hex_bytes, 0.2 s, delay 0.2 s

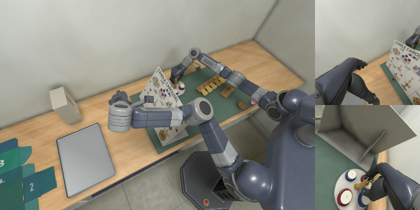R 174 887 737, 0 100 0, -90 0 -43, 22, tips 14 28 124, 23 65 126, 6 65 125, -10 40 66, -21 39 60. L -101 594 342, 14 97 18, 45 10 -89, 96, tips 15 12 123, 21 -106 124, 4 -106 125, -13 -107 122, -28 -104 102. Base. Camera 981, 3 86 51, 100 -4 0

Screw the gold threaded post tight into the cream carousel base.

8058097F87EB7ED7F4C6A8008008008008008008008008008008008008008008008078027FD800800800000800800800800800800800800800800800800800800800800800800
